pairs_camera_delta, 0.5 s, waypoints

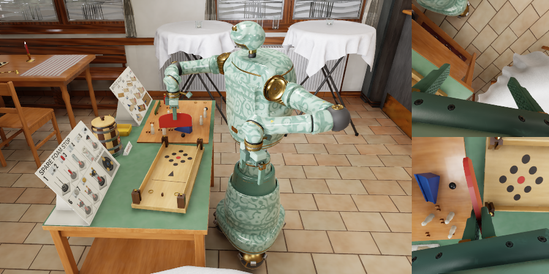R -167 -108 1670, 1 86 51, 10 50 -86, 6. L 180 142 1220, 2 86 51, 46 44 -77, 110. Base. Camera 942, -2 -86 -51

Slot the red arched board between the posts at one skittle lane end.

R: position x=+33 y=+41 z=-21 rotation rx=+0.0 ry=+12.7 rz=+7.1 grip=-6 | L: position x=+0 y=+0 z=+0 | base forward=+0 left=+0 turn_left=+0.0
